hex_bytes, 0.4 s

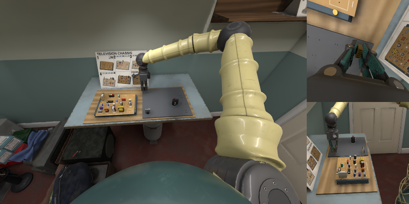R -73 559 703, -1 100 0, -7 0 100, 16. Camera 628, 0 72 70, 100 0 0

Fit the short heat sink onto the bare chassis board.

C476816D0800800801FF1
